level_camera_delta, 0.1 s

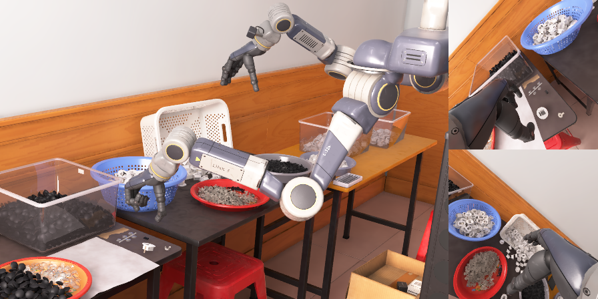R 70 352 1921, 0 100 0, -81 0 59, 96, tips 15 -12 123, 21 106 124, 4 106 125, -13 107 122, -28 104 102. L -152 615 1504, 1 100 -1, 78 -1 -63, 40, tips 16 -8 119, 16 -82 115, 6 -43 74, -10 -40 66, -21 -39 60. Camera 717, 2 28 96, 100 -7 0

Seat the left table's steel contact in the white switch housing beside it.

R500500500500500500500 L500518500500500500489t501490487i500503492m500500501r500500500l500500500
